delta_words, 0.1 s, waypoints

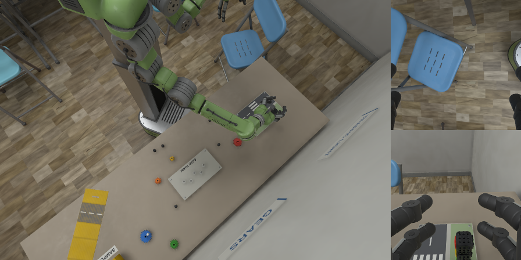R 410 952 416, 72 34 61, 64 0 -77, 50, tips 18 -33 147, 18 33 147, -18 33 147, -18 -33 147. L 223 950 989, 33 94 -6, -78 23 -58, 126, tips 18 74 147, 18 -74 147, -18 -74 147, -18 74 147. Base. Camera 1163, 2 96 29, 100 -2 0

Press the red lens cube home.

R left 1 up 4 near 7 tipaway 0t500500500i500501500m500500500r500500500 L right 1 B500500500
